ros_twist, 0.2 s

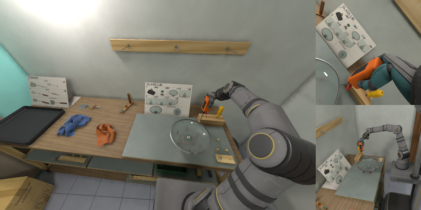R 563 -96 303, 4 1 -100, 99 15 4, 36, tips 13 14 105, 18 63 105, 4 62 106. Base. Camera 23 167 747, 74 8 -67, 11 -99 0

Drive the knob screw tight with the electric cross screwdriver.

twist: {linear: {x: -0.173, y: 0.145, z: -0.015}, angular: {x: 0.02, y: -0.02, z: 0.32}}
gripper: {position: 0.021}
thumb: {thumb_x: 0.000, thumb_y: 0.000, thumb_z: 0.000}
index: {index_x: 0.000, index_y: 0.000, index_z: 0.000}
middle: {middle_x: 0.000, middle_y: 0.000, middle_z: 0.000}
cmd_vel: {linear: {x: 0.000, y: 0.000}, angular: {z: 0.00}}
